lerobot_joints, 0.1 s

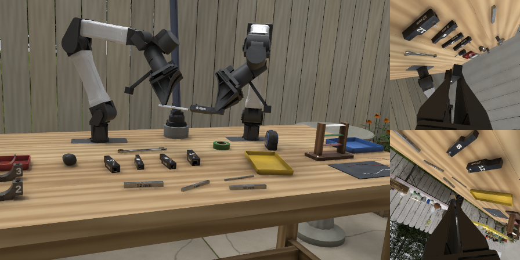R joints 57 -25 122 40 113 -20, 280 -110 179, 67 31 -68, -73 47 -50, 5. L joints 25 9 93 54 43 -100, 391 39 178, -6 -79 -62, 71 -47 53, 12. Camera 1465 -336 360, -94 27 -21, 26 96 5
{"right_j1.pos": 56.8, "right_j2.pos": -25.4, "right_j3.pos": 122.4, "right_j4.pos": 40.3, "right_j5.pos": 112.8, "right_j6.pos": -20.1, "right_grip.pos": 6, "left_j1.pos": 25.1, "left_j2.pos": 8.8, "left_j3.pos": 92.7, "left_j4.pos": 54.3, "left_j5.pos": 42.5, "left_j6.pos": -100.4, "left_grip.pos": 16}

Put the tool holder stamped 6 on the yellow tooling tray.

{"right_j1.pos": 56.8, "right_j2.pos": -24.9, "right_j3.pos": 122.2, "right_j4.pos": 39.9, "right_j5.pos": 113.1, "right_j6.pos": -19.9, "right_grip.pos": 0, "left_j1.pos": 25.1, "left_j2.pos": 8.8, "left_j3.pos": 92.7, "left_j4.pos": 54.3, "left_j5.pos": 42.5, "left_j6.pos": -100.4, "left_grip.pos": 2}
